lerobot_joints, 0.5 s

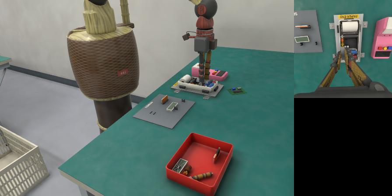R joints -19 21 48 76 0 35 -2, 573 190 76, -1 0 -100, -35 94 0, 12. Torso joints 294. Base. Camera 1178 -500 482, -74 48 -48, 58 81 -9
{"j1.pos": -19.1, "j2.pos": 21.1, "j3.pos": 48.5, "j4.pos": 75.8, "j5.pos": 0.3, "j6.pos": 35.1, "j7.pos": -1.8, "grip.pos": 9, "t1.pos": 293.8, "forward.pos": 0.0, "left.pos": 0.0, "turn_left.pos": 0.0}

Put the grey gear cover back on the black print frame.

{"j1.pos": -19.1, "j2.pos": 17.0, "j3.pos": 51.3, "j4.pos": 81.1, "j5.pos": 0.4, "j6.pos": 31.1, "j7.pos": -1.8, "grip.pos": 0, "t1.pos": 293.8, "forward.pos": 0.1, "left.pos": 0.0, "turn_left.pos": 0.0}
